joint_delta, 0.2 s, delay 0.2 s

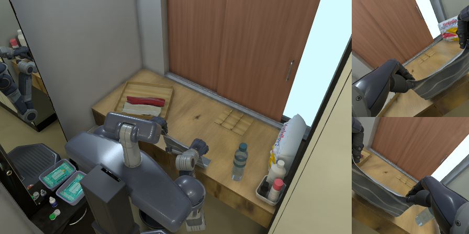R joints -12 18 -28 136 -19 -96 26, 408 -35 1008, 38 15 -91, 91 10 39, 0, tips 13 44 125, 19 53 126, 4 53 126, -12 47 122, -28 49 109. L joints 14 13 -10 144 16 -96 2, 408 163 1014, 37 -15 -92, -91 11 -39, 0, tips 14 -38 125, 19 -50 125, 3 -49 126, -13 -47 121, -27 -49 109. Torso joints 553. Base. Camera -413 -544 2235, 55 43 -72, 60 -80 -1

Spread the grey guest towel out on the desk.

R500500501497500503500500t505531487i500482493m501491495r500500500l500500500 L500499500499500501499501t504469487i500516493m502509495l500500500 B500500500
